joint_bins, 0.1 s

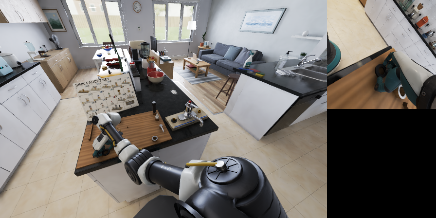R joints 44 -10 61 30 -102 -81, 549 -37 5, 0 0 -100, -9 100 0, 24, tips 16 20 106, 16 74 107, 7 44 72, -10 40 63, -21 39 57. Torso joints 419. Base. Head -42 38. Camera 59 -60 624, 58 -52 -63, -67 -74 0

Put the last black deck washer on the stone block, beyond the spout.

126 129 137 130 123 133 23 128 128 128 128 128 128 128 128 127 128 128 128 128 128 127 128 128 128 128 128 128
